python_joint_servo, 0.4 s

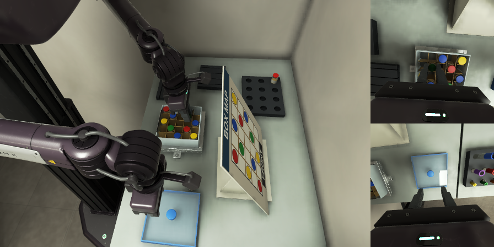R joints -34 -1 1 122 -2 -88 0, 276 -228 142, -1 0 -100, -1 -100 0, 46. L joints -11 24 -45 102 -1 -70 50, 311 81 64, 19 0 -98, -1 -100 0, 19. Torso joints 945. Base. Camera 392 -420 708, -11 58 -80, 99 11 -5
right.servo_j([-0.601, -0.020, 0.026, 2.129, -0.029, -1.532, 0.005])
right.gripper.move(0.046)
left.servo_j([-0.188, 0.418, -0.783, 1.778, -0.012, -1.217, 0.870])
left.gripper.move(0.019)
torso.move(0.945)
base.move(0.000, 0.000, 0.000)

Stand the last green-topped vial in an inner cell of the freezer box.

left.servo_j([-0.186, 0.422, -0.789, 1.780, -0.006, -1.214, 0.872])
left.gripper.move(0.034)
